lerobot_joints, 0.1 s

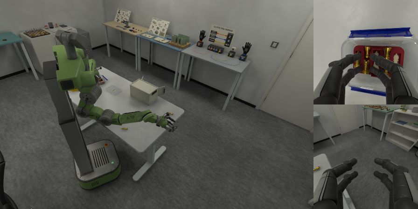R joints 36 -26 86 52 40 -68 84, 600 -473 234, 82 -20 -54, -24 -97 0, 40, tips 18 -28 147, 18 28 146, -18 28 147, -18 -28 146. L joints 74 4 62 29 36 -94 54, 263 730 47, 20 24 -95, 20 -96 -20, 19, tips 18 17 147, 18 -18 147, -18 -17 146, -18 20 147. Torso joints 660. Base. Camera 14 -1196 1202, 38 66 -64, 89 -45 6
{"right_j1.pos": 35.8, "right_j2.pos": -26.4, "right_j3.pos": 85.9, "right_j4.pos": 52.0, "right_j5.pos": 40.4, "right_j6.pos": -67.8, "right_j7.pos": 84.4, "right_grip.pos": 32, "right_thumb_x.pos": 18.4, "right_thumb_y.pos": -27.7, "right_thumb_z.pos": 146.7, "right_index_x.pos": 18.4, "right_index_y.pos": 28.1, "right_index_z.pos": 146.5, "right_middle_x.pos": -18.4, "right_middle_y.pos": 27.6, "right_middle_z.pos": 146.5, "right_ring_x.pos": -18.4, "right_ring_y.pos": -28.0, "right_ring_z.pos": 146.5, "left_j1.pos": 74.4, "left_j2.pos": 4.4, "left_j3.pos": 62.1, "left_j4.pos": 29.0, "left_j5.pos": 35.8, "left_j6.pos": -94.1, "left_j7.pos": 54.0, "left_grip.pos": 15, "left_thumb_x.pos": 18.4, "left_thumb_y.pos": 17.3, "left_thumb_z.pos": 146.7, "left_index_x.pos": 18.4, "left_index_y.pos": -17.5, "left_index_z.pos": 146.6, "left_middle_x.pos": -18.4, "left_middle_y.pos": -17.4, "left_middle_z.pos": 146.4, "left_ring_x.pos": -18.4, "left_ring_y.pos": 19.6, "left_ring_z.pos": 147.2, "t1.pos": 659.6, "forward.pos": 0.0, "left.pos": 0.0, "turn_left.pos": 0.0}

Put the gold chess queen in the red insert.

{"right_j1.pos": 35.8, "right_j2.pos": -26.4, "right_j3.pos": 85.9, "right_j4.pos": 52.0, "right_j5.pos": 40.4, "right_j6.pos": -67.8, "right_j7.pos": 84.3, "right_grip.pos": 32, "right_thumb_x.pos": 18.4, "right_thumb_y.pos": -27.7, "right_thumb_z.pos": 146.7, "right_index_x.pos": 18.4, "right_index_y.pos": 28.1, "right_index_z.pos": 146.5, "right_middle_x.pos": -18.4, "right_middle_y.pos": 27.6, "right_middle_z.pos": 146.5, "right_ring_x.pos": -18.4, "right_ring_y.pos": -28.0, "right_ring_z.pos": 146.5, "left_j1.pos": 73.5, "left_j2.pos": 1.9, "left_j3.pos": 68.4, "left_j4.pos": 30.7, "left_j5.pos": 37.2, "left_j6.pos": -99.3, "left_j7.pos": 55.4, "left_grip.pos": 16, "left_thumb_x.pos": 18.4, "left_thumb_y.pos": 18.3, "left_thumb_z.pos": 146.7, "left_index_x.pos": 18.4, "left_index_y.pos": -18.5, "left_index_z.pos": 146.6, "left_middle_x.pos": -18.4, "left_middle_y.pos": -18.4, "left_middle_z.pos": 146.4, "left_ring_x.pos": -18.4, "left_ring_y.pos": 18.2, "left_ring_z.pos": 146.7, "t1.pos": 659.6, "forward.pos": 0.0, "left.pos": 0.0, "turn_left.pos": 0.0}
